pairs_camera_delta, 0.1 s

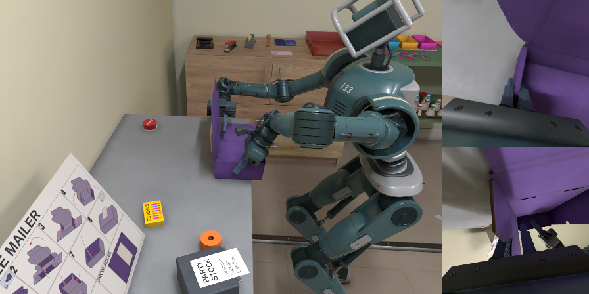R -3 -66 1364, -6 85 -52, 100 7 -1, 21. L 52 70 1188, -55 69 47, 5 -53 84, 9. Base. Camera 739, 1 -84 -54

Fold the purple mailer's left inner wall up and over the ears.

R: position x=+0 y=+0 z=+0 rotation rx=-0.1 ry=-0.1 rz=-0.5 grip=+36 | L: position x=-1 y=+3 z=+2 rotation rx=+0.1 ry=-0.1 rz=-0.6 grip=-5 | base forward=+0 left=+0 turn_left=+0.0
